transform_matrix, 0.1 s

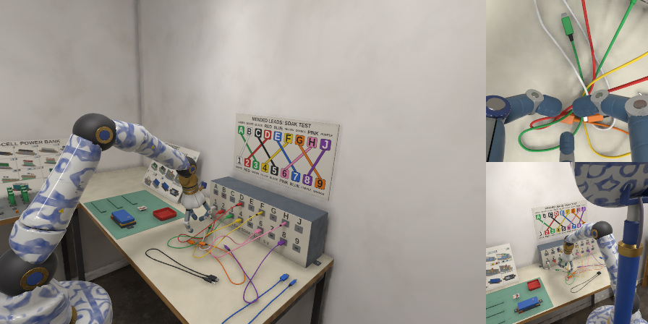R 585 84 77, 27 9 -96, -11 -99 -12, 36, tips 0 -15 133, 13 7 133, -42 24 146. Base. Camera 30 -677 561, 70 67 -24, 70 -71 6
matrix: 0.957 -0.106 0.270 0.585 -0.134 -0.987 0.086 0.084 0.258 -0.118 -0.959 0.077; gripper: 0.036; thumb: 0.000 -0.015 0.133; index: 0.013 0.007 0.133; middle: -0.042 0.024 0.146
base: 0.000 0.000 0.000

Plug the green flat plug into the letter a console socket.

matrix: 0.957 0.002 0.289 0.618 -0.037 -0.991 0.128 0.099 0.287 -0.134 -0.949 0.076; gripper: 0.029; thumb: 0.000 -0.015 0.132; index: 0.012 0.008 0.132; middle: -0.032 0.018 0.138
